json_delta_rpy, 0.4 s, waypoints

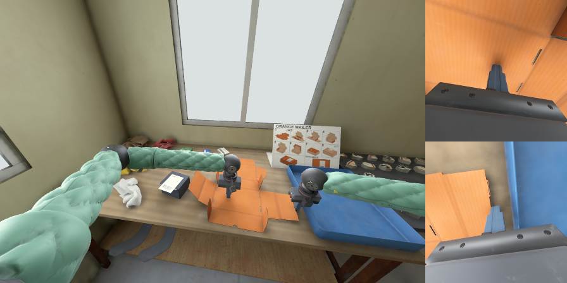R 693 -251 19, 13 1 -99, 15 -99 1, 0. L 681 82 15, 0 1 -100, -8 100 1, 0. Base. Camera 150 22 628, 85 23 -48, 26 -96 0

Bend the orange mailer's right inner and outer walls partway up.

{"right": {"position": {"x": -4.4, "y": 9.5, "z": 26.9}, "rotation": {"roll": 1.9, "pitch": -8.2, "yaw": -7.3}}, "left": {"position": {"x": -1.0, "y": -2.2, "z": -6.0}, "rotation": {"roll": -0.4, "pitch": 0.2, "yaw": -0.1}}, "base": {"forward": 0.1, "left": 0.1, "turn_left": 0.1}}
